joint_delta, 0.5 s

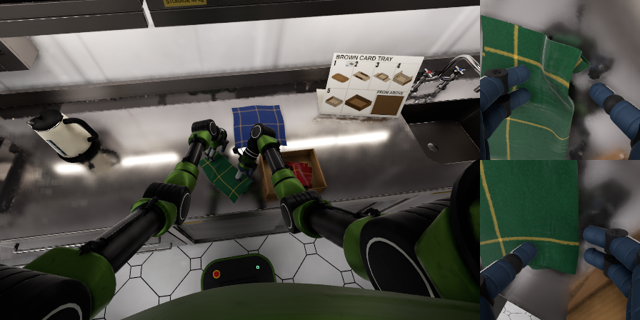R joints -6 18 63 40 -108 60, 503 -90 36, -9 11 -99, 64 -76 -14, 43, tips 0 -31 145, 12 30 146, -12 30 146. L joints -18 31 46 22 -51 138, 634 19 34, -8 10 -99, 63 -76 -13, 55, tips 0 37 145, 12 -36 146, -12 -35 146. Torso joints 839. Base. Camera 101 -10 927, 48 -7 -88, -15 -99 0

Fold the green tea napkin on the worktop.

R526422706518483624501t500500500i500500500m500500500 L518437675542379433503t500501500i500498500m500498500 B500500500
